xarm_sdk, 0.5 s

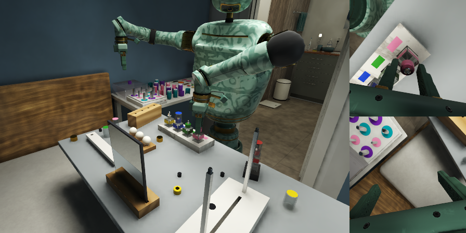R 377 -465 1056, -1 0 -100, 42 91 0, 110. L 365 119 888, 1 0 -100, 84 54 1, 36. Base. Camera 946 617 1275, -61 -68 -41, -75 66 2
right.set_servo_cartesian([376.7, -465.2, 1055.6, -180.0, -0.6, 155.1])
right.set_gripper_position(850)
left.set_servo_cartesian([365.0, 118.6, 888.4, 179.5, 0.4, 122.4])
left.set_gripper_position(281)
base.move(0.0, 0.0, 0.0)

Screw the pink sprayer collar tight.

right.set_servo_cartesian([376.6, -464.9, 1055.7, -180.0, -0.6, 155.1])
left.set_servo_cartesian([365.4, 119.1, 888.4, 179.8, 0.6, 187.2])
